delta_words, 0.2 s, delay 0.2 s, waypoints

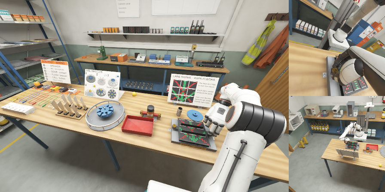R 464 583 385, -3 100 -6, -69 -6 -72, 15, tips 22 48 176, 34 85 178, 9 85 178, -15 61 79, -31 59 72. Base. Camera 656, 0 59 81, 100 0 0

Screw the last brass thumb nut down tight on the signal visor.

R right 1 tipaway 1 cw 30 close 15t500504499i499498499m500498499r500501500l501500500 B500500500
